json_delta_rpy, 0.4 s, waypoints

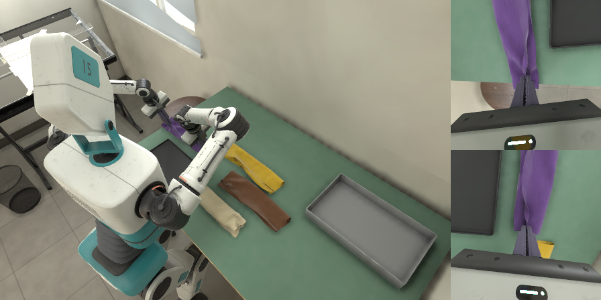R 471 -8 29, 23 -5 -97, 96 -15 24, 3. L 512 265 28, 24 -6 -97, -96 14 -24, 3. Base. Camera -154 -631 1025, 50 41 -76, 56 -82 -7

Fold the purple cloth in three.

{"right": {"position": {"x": 0.8, "y": -0.4, "z": -1.8}, "rotation": {"roll": 0.3, "pitch": 2.0, "yaw": 0.0}, "grip": 0.03}, "left": {"position": {"x": -0.1, "y": -0.3, "z": -1.6}, "rotation": {"roll": 0.5, "pitch": 1.7, "yaw": 0.1}, "grip": 0.03}, "base": {"forward": 0.1, "left": 0.0, "turn_left": 0.0}}
